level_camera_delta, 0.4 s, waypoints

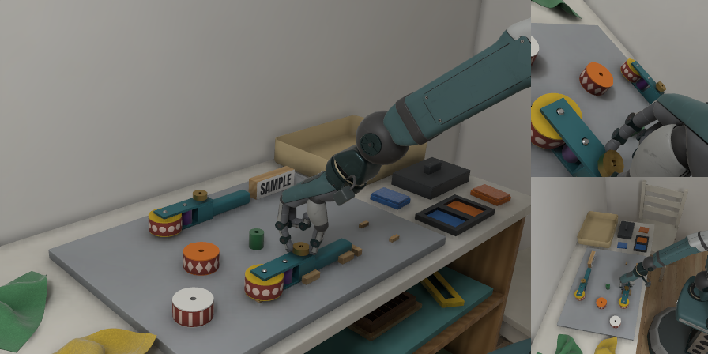R 78 506 902, 0 100 0, -80 0 60, 8, tips 6 30 124, 23 62 125, 6 45 69. Camera 1400, 2 40 92, 100 -4 0

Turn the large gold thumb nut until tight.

R500500500500500500492t512505498i493497498m500500499
